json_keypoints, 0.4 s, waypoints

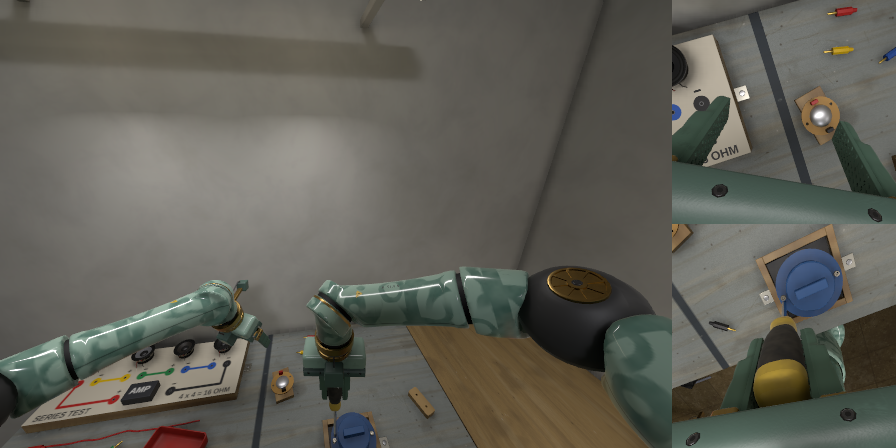R 433 80 218, 1 0 -100, 18 -98 0, 29. L 551 341 180, 43 -5 -90, -16 -99 -2, 88. Base. Camera 134 19 688, 92 18 -35, 20 -98 0
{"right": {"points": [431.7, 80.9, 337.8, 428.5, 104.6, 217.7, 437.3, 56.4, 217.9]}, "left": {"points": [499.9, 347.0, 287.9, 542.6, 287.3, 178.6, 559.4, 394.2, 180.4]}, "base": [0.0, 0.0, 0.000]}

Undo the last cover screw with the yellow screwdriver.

{"right": {"points": [432.9, 78.7, 349.8, 437.9, 88.0, 229.8, 429.3, 69.9, 229.8]}, "left": {"points": [500.3, 347.8, 287.5, 543.2, 287.8, 178.5, 559.5, 394.7, 179.7]}, "base": [0.2, -0.1, 0.000]}
